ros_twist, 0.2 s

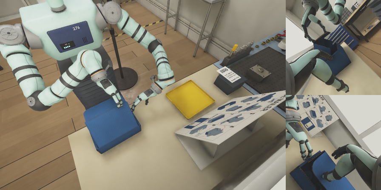R 498 52 955, 21 0 -98, 96 16 21, 56, tips 13 5 104, 18 74 105, 3 74 105. L 510 159 839, 6 -41 -91, -12 90 -42, 81, tips 13 10 103, 18 -86 105, 4 -89 105. Base. Camera 859 9 1463, -52 26 -81, 49 87 -4

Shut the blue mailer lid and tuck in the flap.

right_twist: {linear: {x: 0.000, y: 0.000, z: 0.000}, angular: {x: 0.01, y: 0.02, z: 0.00}}
right_gripper: {position: 0.055}
right_thumb: {thumb_x: 0.000, thumb_y: -0.002, thumb_z: 0.005}
right_index: {index_x: 0.000, index_y: 0.000, index_z: 0.000}
right_middle: {middle_x: 0.000, middle_y: 0.000, middle_z: 0.000}
left_twist: {linear: {x: 0.004, y: -0.024, z: 0.024}, angular: {x: 0.00, y: 0.00, z: 0.02}}
left_gripper: {position: 0.081}
left_thumb: {thumb_x: 0.000, thumb_y: 0.000, thumb_z: 0.000}
left_index: {index_x: 0.000, index_y: 0.000, index_z: 0.000}
left_middle: {middle_x: 0.000, middle_y: 0.000, middle_z: 0.000}
cmd_vel: {linear: {x: 0.000, y: 0.000}, angular: {z: 0.00}}
